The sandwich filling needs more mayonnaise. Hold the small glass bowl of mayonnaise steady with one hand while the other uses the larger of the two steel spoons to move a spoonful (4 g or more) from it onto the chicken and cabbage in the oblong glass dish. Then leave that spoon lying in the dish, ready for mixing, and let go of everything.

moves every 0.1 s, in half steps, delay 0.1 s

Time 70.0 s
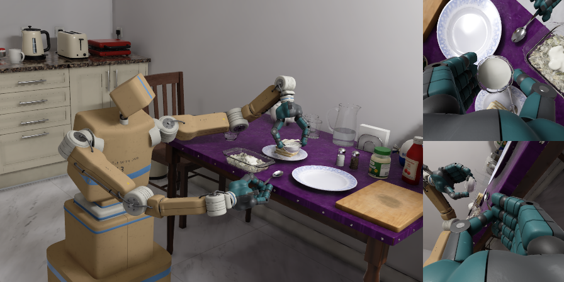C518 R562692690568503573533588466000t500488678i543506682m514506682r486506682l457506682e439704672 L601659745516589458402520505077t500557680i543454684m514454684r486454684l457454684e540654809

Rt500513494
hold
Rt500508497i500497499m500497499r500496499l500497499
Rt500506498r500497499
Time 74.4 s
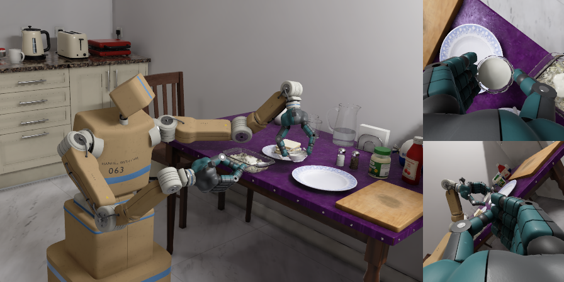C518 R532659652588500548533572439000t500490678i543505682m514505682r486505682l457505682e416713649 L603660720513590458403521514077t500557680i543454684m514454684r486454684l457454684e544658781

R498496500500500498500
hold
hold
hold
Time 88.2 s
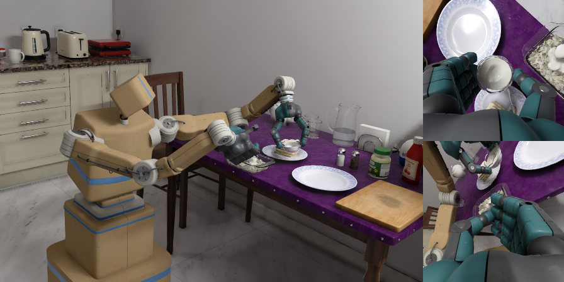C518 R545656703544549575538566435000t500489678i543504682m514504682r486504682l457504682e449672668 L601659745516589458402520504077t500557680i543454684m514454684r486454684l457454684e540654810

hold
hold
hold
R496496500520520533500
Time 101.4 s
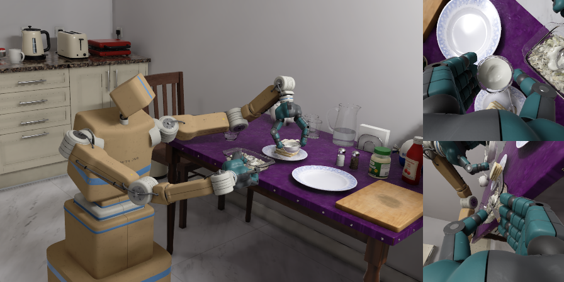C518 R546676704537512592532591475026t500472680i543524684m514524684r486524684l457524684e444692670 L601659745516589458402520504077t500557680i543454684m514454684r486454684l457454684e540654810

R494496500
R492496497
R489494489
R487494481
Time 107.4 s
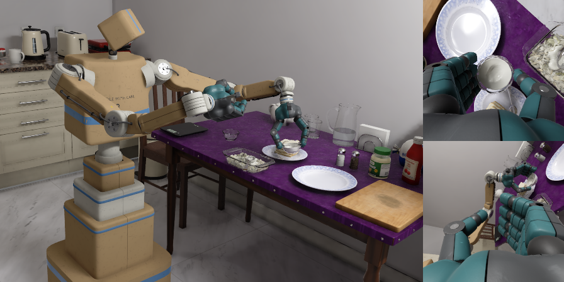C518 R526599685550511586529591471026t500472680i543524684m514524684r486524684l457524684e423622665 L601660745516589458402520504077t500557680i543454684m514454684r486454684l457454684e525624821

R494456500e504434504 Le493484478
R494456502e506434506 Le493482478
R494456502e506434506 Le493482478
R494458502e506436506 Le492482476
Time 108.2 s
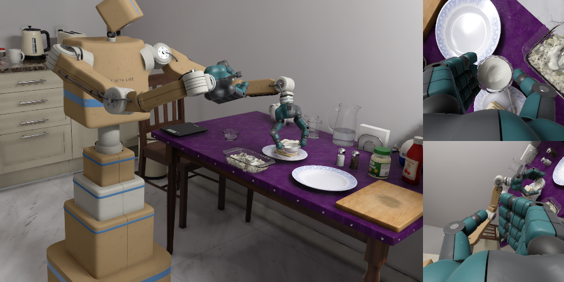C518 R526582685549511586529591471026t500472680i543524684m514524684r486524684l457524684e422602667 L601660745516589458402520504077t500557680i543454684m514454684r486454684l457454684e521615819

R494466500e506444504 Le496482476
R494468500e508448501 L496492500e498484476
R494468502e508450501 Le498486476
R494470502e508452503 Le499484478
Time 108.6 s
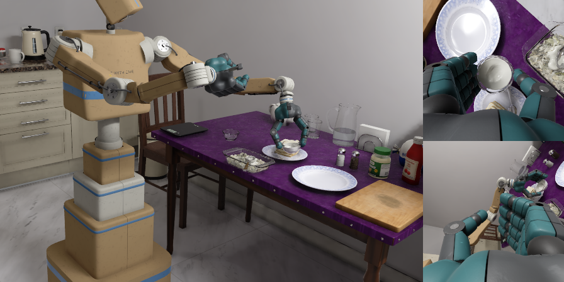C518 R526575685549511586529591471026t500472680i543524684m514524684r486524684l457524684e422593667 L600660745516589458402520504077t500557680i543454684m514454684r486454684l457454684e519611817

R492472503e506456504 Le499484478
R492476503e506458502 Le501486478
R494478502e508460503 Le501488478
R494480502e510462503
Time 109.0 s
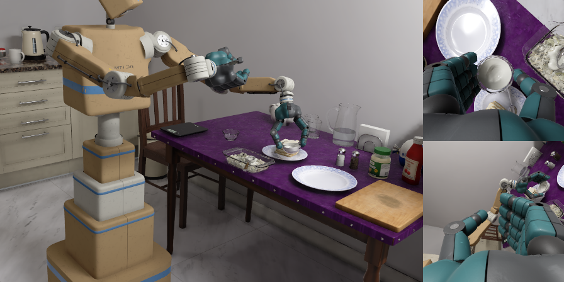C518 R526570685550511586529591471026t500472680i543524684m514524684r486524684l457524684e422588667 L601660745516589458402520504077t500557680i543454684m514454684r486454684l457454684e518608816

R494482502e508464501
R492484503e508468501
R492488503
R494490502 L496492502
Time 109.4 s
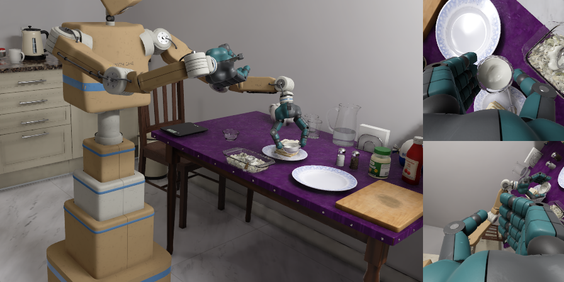C518 R526567685549511586529591471026t500472680i543524684m514524684r486524684l457524684e422585667 L601660745516589458402520504077t500557680i543454684m514454684r486454684l457454684e518606816

hold
hold
hold
R492494503
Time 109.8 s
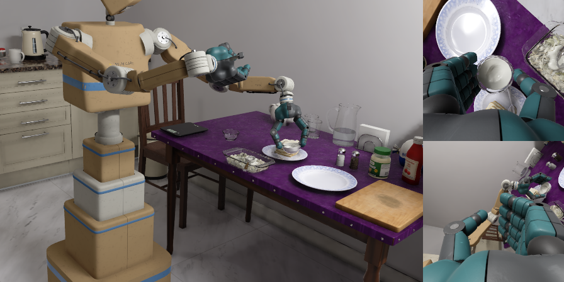C518 R526567685550511586529591471026t500472680i543524684m514524684r486524684l457524684e422584667 L601660745516589458402520504077t500557680i543454684m514454684r486454684l457454684e518606816

R492490503e506472502 L494494500e503492478
R492482503e506462504 Le500486476
R492472503e508452503 Le500482474
R492468503e508448503 L496496502e500480472
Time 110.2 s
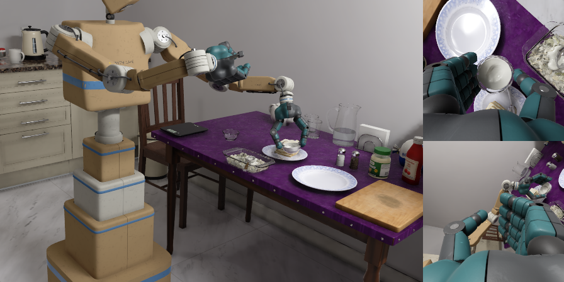C518 R526565685550511586530591471026t500472680i543524684m514524684r486524684l457524684e422582667 L601660745516589458402520504077t500557680i543454684m514454684r486454684l457454684e517605815

R494462502e508442503 Le500474470
R494458502e508438503 Le498470470
R492458505e508436503 Le498468468
R492460505e508440503 L494494502e500470470
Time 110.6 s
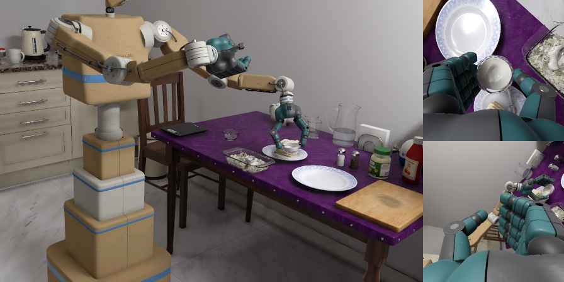C518 R526558685550511586529591471026t500472680i543524684m514524684r486524684l457524684e422574668 L601660745516589458402520504077t500557680i543454684m514454684r486454684l457454684e516600813

R492464503e508442503 L494492502e500470470
R492468503e508448501 Le502474470
R492474503e508456501
R494484502 L494492500
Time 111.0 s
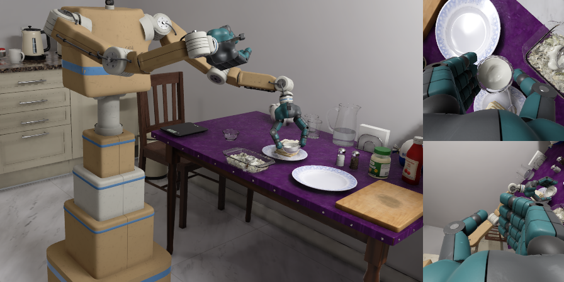C518 R526550685549511586529591471026t500472680i543524684m514524684r486524684l457524684e422567668 L601660745516589458402520504077t500557680i543454684m514454684r486454684l457454684e515595811

hold
hold
hold
R492494503500500500500
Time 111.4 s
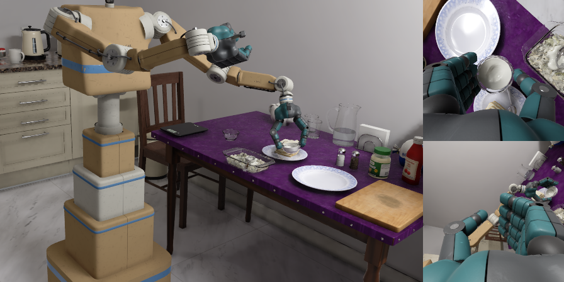C518 R526549685549511586529591471026t500472680i543524684m514524684r486524684l457524684e422565668 L601660745516589458402520504077t500557680i543454684m514454684r486454684l457454684e514594811

hold
hold
L492494507
L487494515500498500500
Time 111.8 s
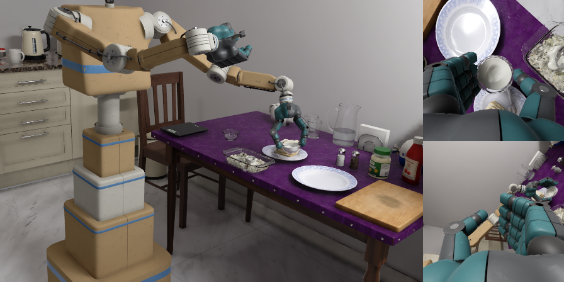C518 R526549685549512586529591471026t500472680i543524684m514524684r486524684l457524684e422565668 L601660745516589458402520504077t500557680i543454684m514454684r486454684l457454684e514594811

L478492528500494502500
L470492538500492504500
L463492553500490504500
L456494561500488504500
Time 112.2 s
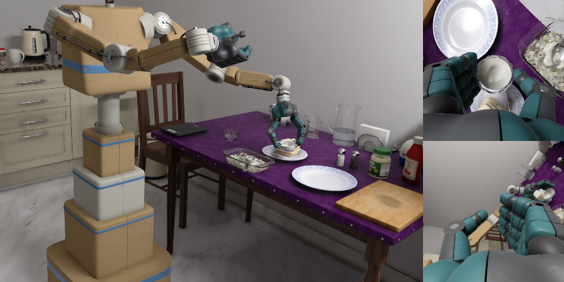C518 R526549685549511586529591471026t500472680i543524684m514524684r486524684l457524684e422565668 L597659750517590459402519500077t500557680i543454684m514454684r486454684l457454684e512596818

L451494569500486506500
R492496503 L449494572501484508500
L449494574500484506500
L449494574500484506500
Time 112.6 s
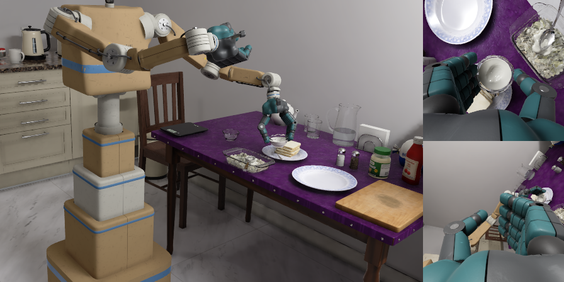C518 R526549685549512586529591471026t500472680i543524684m514524684r486524684l457524684e422565668 L587659764517590461402515490077t500557680i543454684m514454684r486454684l457454684e506595837

L451494575499486508500
L457494579499486508500
L465496582500484506500
L472496584500484506500
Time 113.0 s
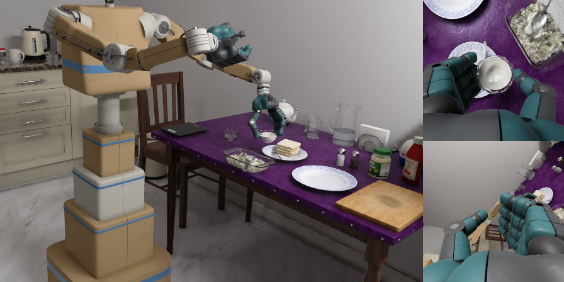C518 R526549685549511586529591471026t500472680i543524684m514524684r486524684l457524684e422565668 L577659780517591463403510479077t500557680i543454684m514454684r486454684l457454684e500585856

L476496584501486508500
L482496587501486508500
L488500587500486506500
L492504585502488506500
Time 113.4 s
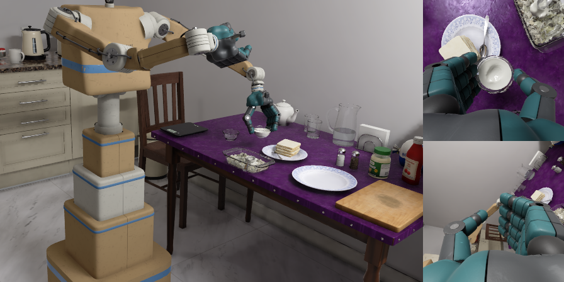C518 R526549685549511586529591471026t500472680i543524684m514524684r486524684l457524684e422564668 L572660798517592465406505467077t500557680i543454684m514454684r486454684l457454684e496572867

L495510578502488506500
L497514574502490504500
L500522564500492502500
L504528554500492502500
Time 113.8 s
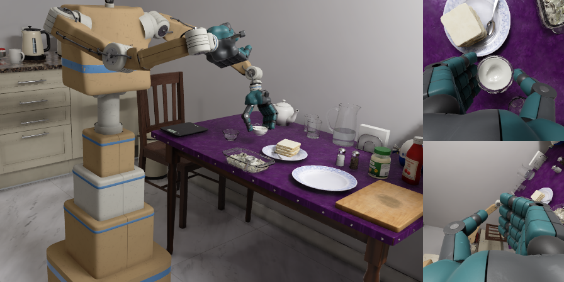C518 R526549685549511586529591471026t500472680i543524684m514524684r486524684l457524684e422564668 L572663815516593467409501459077t500557680i543454684m514454684r486454684l457454684e493565872

L503534542502494502500
R494496500 L502536530
L499534518502498500500
L497530512
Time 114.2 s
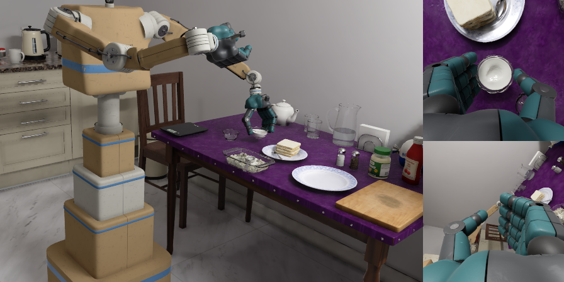C518 R526549685549512586529591471026t500472680i543524684m514524684r486524684l457524684e422564668 L574672825516593468410500456077t500557680i543454684m514454684r486454684l457454684e491572871

L498520506
L496514502
L496506500500500500500
L496502500
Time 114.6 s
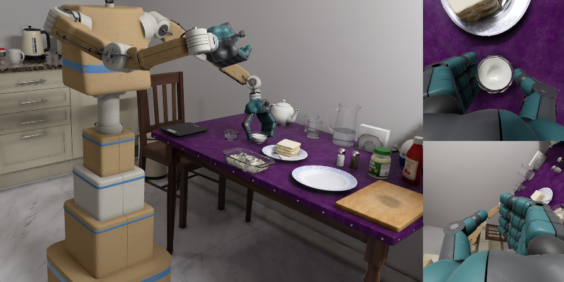C518 R526549685549512586529591471026t500472680i543524684m514524684r486524684l457524684e422564668 L574678826516593468411500455077t500557680i543454684m514454684r486454684l457454684e490579869

hold
hold
hold
hold
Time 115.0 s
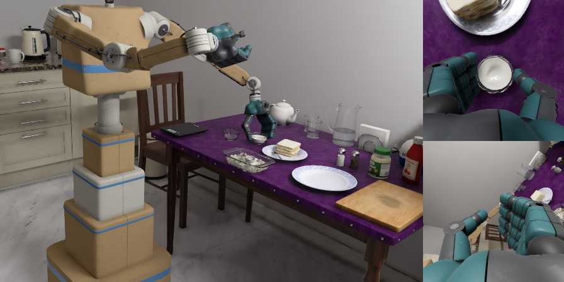C518 R526549685549511586529591471026t500472680i543524684m514524684r486524684l457524684e422564668 L574679826516594468411500455077t500557680i543454684m514454684r486454684l457454684e490580868

Lt500483499i500507499m500507499r500507499l500507499
Lt500498500i500501500m500501500r500501500l500501500
Lt500501500i500499500m500499500r500499500l500499500
Lt500501500i500498500m500498500r500498500l500498500
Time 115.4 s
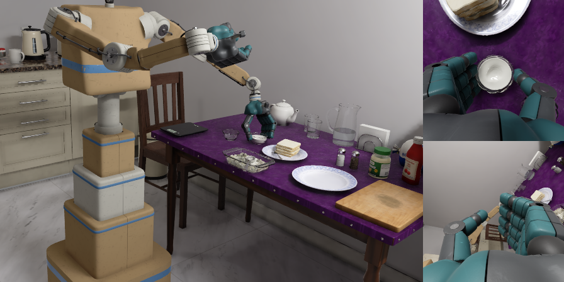C518 R526549685549512586529591471026t500472680i543524684m514524684r486524684l457524684e422564668 L574679826516594468411500455078t500558680i543454684m514454684r486454684l457454684e490580868

Lt500501500i500498500m500498500r500498500l500498500
Lt500502500i500497500m500497500r500497500l500497500
Lt500507500i500489500m500488500r500489500l500489500
Lt500514500i500484500m500480499r500484500l500484500
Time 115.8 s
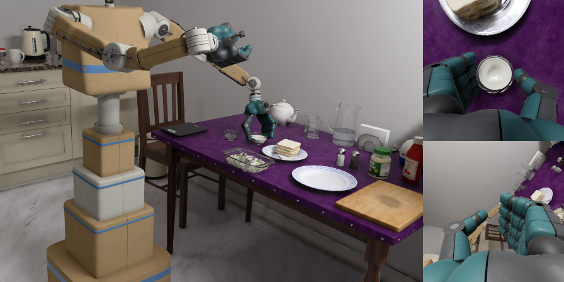C518 R526549685549511586529591471026t500472680i543524684m514524684r486524684l457524684e422564668 L574679826516594468411500455083t500560680i543451684m514451684r486451684l457451684e490580868

Lt500518500i500481500m500479500r500481500l500481500
Lt500519501i500481500m500481500r500481500l500481500
Lt500519500i500484500m500484500r500484500l500484500
Lt500518500i500483500m500483500r500483500l500483500
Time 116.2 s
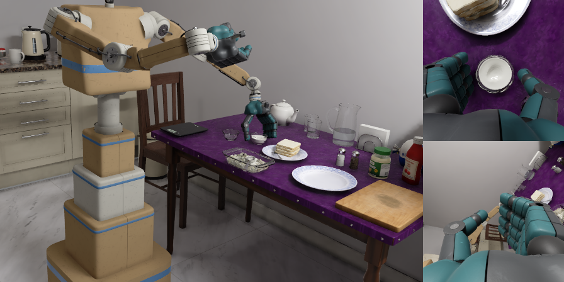C518 R526549685549512586529591471026t500472680i543524684m514524684r486524684l457524684e422564668 L574679826516594468411500455117t500575680i543432684m514432684r486432684l457432684e490580868

Lt500515501i500481500m500481500r500481500l500481500
Li500486500m500486500r500486500l500486500
Lt500506500i500491500m500491500r500491500l500491500
hold
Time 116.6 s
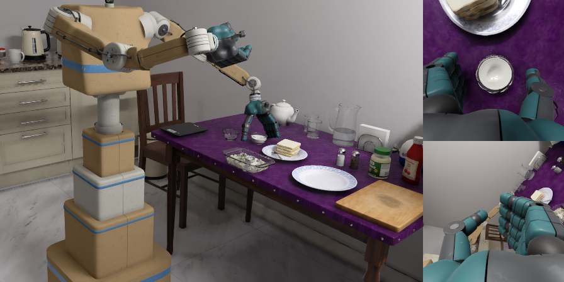C518 R526549685549511586529591471026t500472680i543524684m514524684r486524684l457524684e422564668 L574679826516594468411500455156t500594681i543410684m514410684r486410684l457410684e490580868

hold
hold
hold
hold
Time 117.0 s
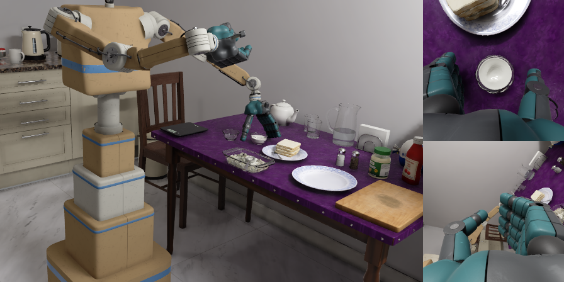C518 R526549685549511586529591471026t500472680i543524684m514524684r486524684l457524684e422564668 L574679826516594468411500455156t500596681i543407684m514407684r486407684l457407684e490580868

hold
hold
L498490500
L498484500
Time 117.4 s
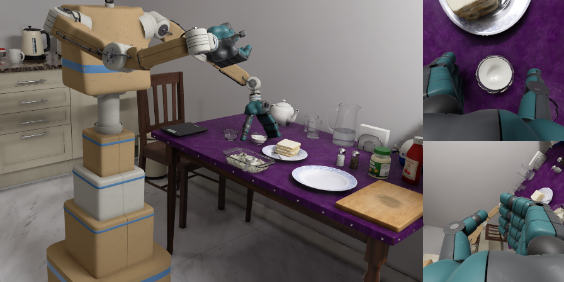C518 R526549685549511586529591471026t500472680i543524684m514524684r486524684l457524684e422564668 L574679826516594468411500455156t500596681i543407684m514407684r486407684l457407684e490580868

R494496502 L496474502
L496460502
R494496502 L498448500
L498440498
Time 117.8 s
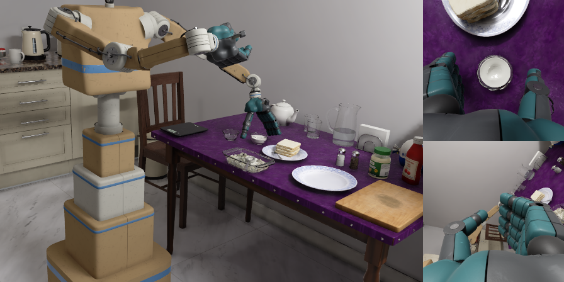C518 R526549685549511586529591471026t500472680i543524684m514524684r486524684l457524684e422564668 L574674826516594468411500455156t500596681i543407684m514407684r486407684l457407684e491575870

L495440490
L492442476500498500500
L489450457502496502500
L486460435504494504500
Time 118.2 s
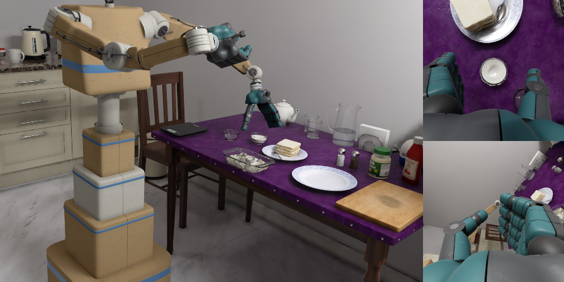C518 R526549685549511586529591471026t500472680i543524684m514524684r486524684l457524684e422564668 L573663824516594469411500454156t500596681i543407684m514407684r486407684l457407684e493562873

L484468417506492504500
L480476405508492505500
L477484397508492505500
L479488395506492506500
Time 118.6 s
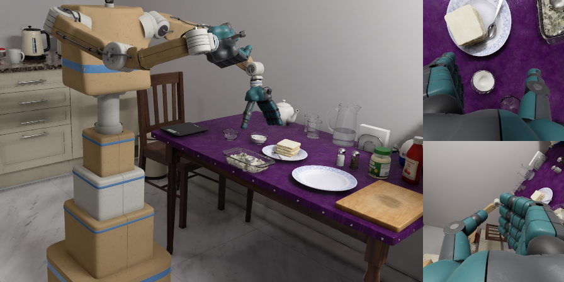C518 R526549685549511586529591471026t500472680i543524684m514524684r486524684l457524684e422564668 L570657807515596475414500450156t500596681i543407684m514407684r486407684l457407684e497562869

L479490395506492506500
L477494395506490506500
L475496395506490506500
L475498397508492505500
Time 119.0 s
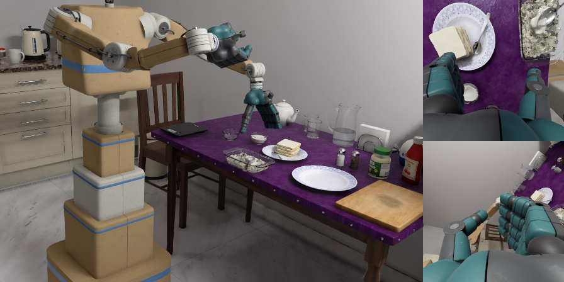C518 R526549685549512586529591471026t500472680i543524684m514524684r486524684l457524684e422564668 L566656785512597481417499444156t500596681i543407684m514407684r486407684l457407684e500582857

L477498397508494505500
L477500401506492506500
L477502403506492506500
L478504405508492505500
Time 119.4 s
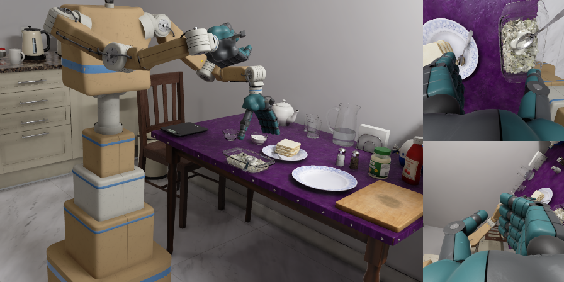C518 R526549685550512586529591471026t500472680i543524684m514524684r486524684l457524684e422564668 L562656763509599487421500438156t500596681i543407684m514407684r486407684l457407684e502601834

L480502411508494505500
L483502423506494504500
L484500441504496502500
L487498461502496502500
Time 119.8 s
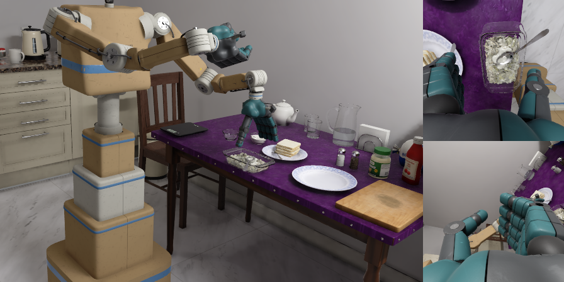C518 R526549685550511586529591471026t500472680i543524684m514524684r486524684l457524684e422564668 L558657743506600493425500434156t500596681i543407684m514407684r486407684l457407684e502610810

L492496476
L495498492
hold
hold
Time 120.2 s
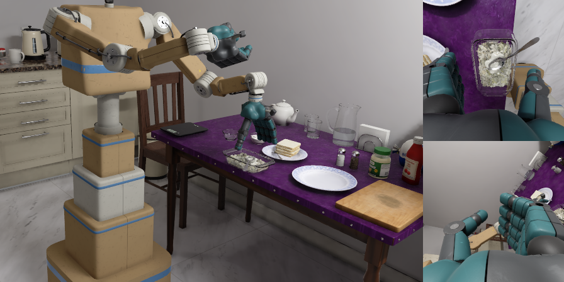C518 R526549685550512586529591471026t500472680i543524684m514524684r486524684l457524684e422564668 L557658737505600495426500433156t500596681i543407684m514407684r486407684l457407684e501611803

hold
hold
hold
hold
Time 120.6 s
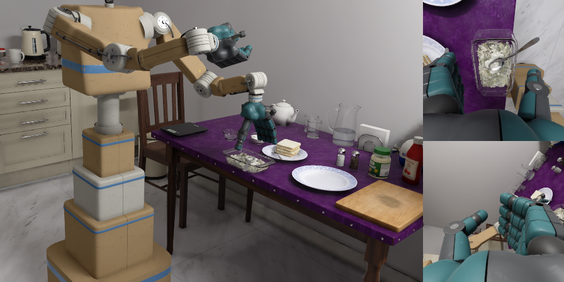C518 R526549685549511586529591471026t500472680i543524684m514524684r486524684l457524684e422564668 L557658737505600494426500433156t500596681i543407684m514407684r486407684l457407684e501611803

hold
hold
hold
hold
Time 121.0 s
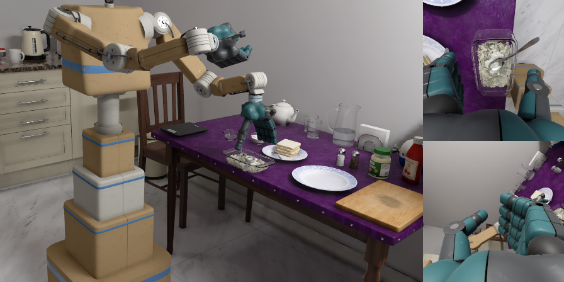C518 R526549685549511586529591471026t500472680i543524684m514524684r486524684l457524684e422564668 L557658737505600494426500433156t500596681i543407684m514407684r486407684l457407684e501611803

hold
hold
hold
L498504500
